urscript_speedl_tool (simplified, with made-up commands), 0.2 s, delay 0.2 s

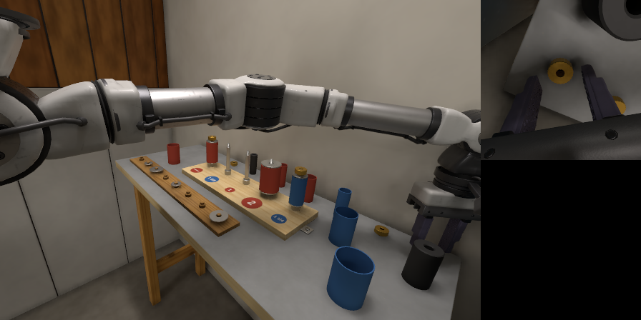R 387 289 347, 0 100 0, -99 0 10, 43. Base. Camera 327, 2 35 94, 100 -4 0

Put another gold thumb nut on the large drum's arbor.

speedl(in_tool([0.000, -0.001, 0.036, 0.00, 0.00, 0.00]), a=5)
rq_move(155)
set_base([0.000, 0.000, 0.00])
